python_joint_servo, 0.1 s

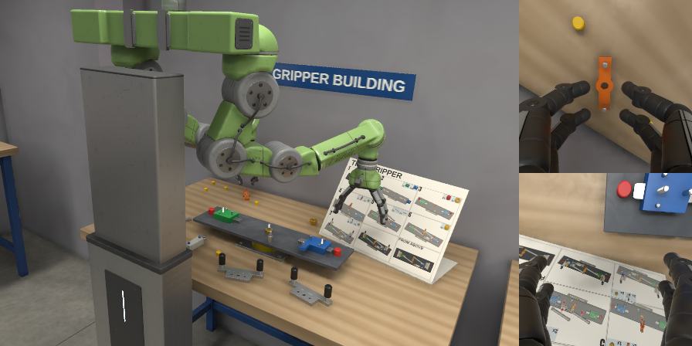R joints 31 -26 92 40 129 136 3, 425 -401 1010, 0 0 -100, -9 100 0, 126, tips 18 -74 147, 18 74 147, -18 74 147, -18 -74 147. L joints -2 40 7 50 139 121 88, 642 180 926, -1 0 -100, -61 79 1, 34, tips 19 25 147, 18 -25 146, -18 -26 146, -18 26 147. Torso joints 809. Base. Camera -769 -774 1534, 80 51 -32, 54 -84 4
right.servo_j([0.538, -0.451, 1.610, 0.704, 2.257, 2.368, 0.057])
right.gripper.move(0.126)
right.move_thumb(0.018, -0.074, 0.147)
right.move_index(0.018, 0.074, 0.147)
right.move_middle(-0.018, 0.074, 0.147)
right.move_ring(-0.018, -0.074, 0.147)
left.servo_j([-0.030, 0.696, 0.124, 0.875, 2.420, 2.111, 1.539])
left.gripper.move(0.034)
left.move_thumb(0.019, 0.025, 0.147)
left.move_index(0.018, -0.025, 0.146)
left.move_middle(-0.018, -0.026, 0.146)
left.move_ring(-0.018, 0.026, 0.147)
torso.move(0.809)
base.move(0.000, 0.000, 0.000)

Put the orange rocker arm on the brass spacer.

right.servo_j([0.539, -0.453, 1.612, 0.704, 2.256, 2.369, 0.055])
left.servo_j([-0.027, 0.726, 0.060, 0.833, 2.494, 1.973, 1.618])
